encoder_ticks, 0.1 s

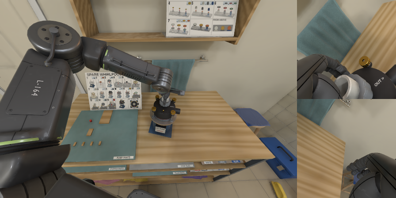R joints 28 104 -4 120 96 -72 30, 418 -385 383, 0 0 -100, 100 0 0, 81, tips 13 -10 103, 18 89 104, 3 90 105, -11 90 102, -24 88 86. L joints 123 25 -123 109 72 -59 90, 538 60 255, 0 0 -100, -100 0 0, 51, tips 13 -8 105, 20 -71 105, 5 -71 105, -8 -34 52, -17 -33 47. Torso joints 720. Base. Head 18 42. Camera 132 24 617, 71 23 -67, 31 -95 0
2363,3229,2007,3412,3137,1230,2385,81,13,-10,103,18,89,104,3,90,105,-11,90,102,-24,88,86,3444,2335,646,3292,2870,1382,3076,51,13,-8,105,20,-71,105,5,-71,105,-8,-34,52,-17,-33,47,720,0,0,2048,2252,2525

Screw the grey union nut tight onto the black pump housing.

2356,3230,2014,3410,3138,1229,2385,81,13,-10,103,18,89,104,3,90,105,-11,90,102,-24,88,86,3437,2394,641,3292,2897,1515,2832,36,13,-27,102,20,-62,104,5,-61,103,-8,-34,51,-17,-33,45,719,0,0,2048,2252,2525
